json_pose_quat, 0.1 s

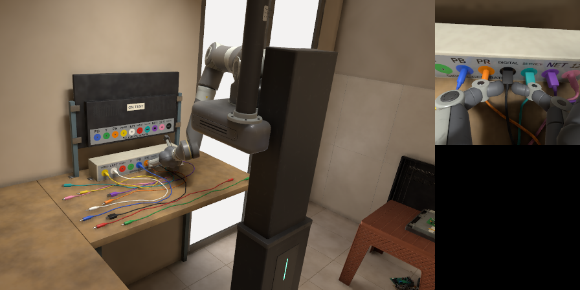R 648 -43 38, 85 2 -53, 2 -100 -1, 12, tips 0 -18 159, 30 126 155, 0 17 161, -30 125 157. Base. Camera -623 775 675, 69 -65 -33, -66 -74 8
{"arm": {"position": [0.648, -0.043, 0.038], "rotation": [0.007, -0.875, -0.007, -0.484], "gripper": 0.012, "thumb": [0.000, -0.018, 0.159], "index": [0.030, 0.126, 0.155], "middle": [0.000, 0.017, 0.161], "ring": [-0.030, 0.125, 0.157]}, "base": [0.000, 0.000, 0.000]}

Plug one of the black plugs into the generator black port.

{"arm": {"position": [0.650, -0.043, 0.038], "rotation": [0.005, -0.873, -0.007, -0.488], "gripper": 0.019, "thumb": [0.000, -0.025, 0.158], "index": [0.030, 0.125, 0.157], "middle": [0.000, 0.022, 0.160], "ring": [-0.030, 0.125, 0.156]}}
